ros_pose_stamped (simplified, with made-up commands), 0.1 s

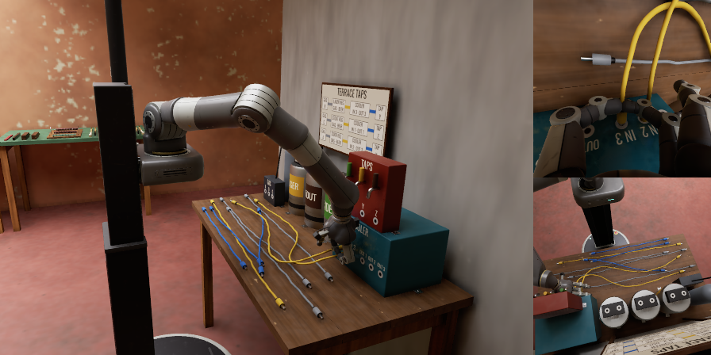R 584 -268 65, 21 26 -94, 5 96 27, 0, tips 0 -11 158, 30 94 177, 0 7 160, -30 106 172. Base. Camera -150 -1258 696, 40 87 -28, 91 -41 2
pose: {position: {x: 0.5845, y: -0.2679, z: 0.0652}, orientation: {x: 0.038, y: 0.985, z: 0.133, w: 0.101}}
gripper: {position: 0.0000}
thumb: {thumb_x: 0.0000, thumb_y: -0.0115, thumb_z: 0.1576}
index: {index_x: 0.0303, index_y: 0.0936, index_z: 0.1767}
middle: {middle_x: 0.0000, middle_y: 0.0067, middle_z: 0.1595}
ring: {ring_x: -0.0303, ring_y: 0.1057, ring_z: 0.1718}
base: {forward: 0.0000, left: 0.0000, turn_left: 0.000}

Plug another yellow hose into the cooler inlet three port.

pose: {position: {x: 0.5889, y: -0.2676, z: 0.0662}, orientation: {x: 0.030, y: 0.985, z: 0.133, w: 0.103}}
thumb: {thumb_x: 0.0000, thumb_y: 0.0055, thumb_z: 0.1456}
index: {index_x: 0.0303, index_y: 0.0940, index_z: 0.1766}
middle: {middle_x: 0.0000, middle_y: -0.0193, middle_z: 0.1396}
ring: {ring_x: -0.0303, ring_y: 0.1071, ring_z: 0.1711}
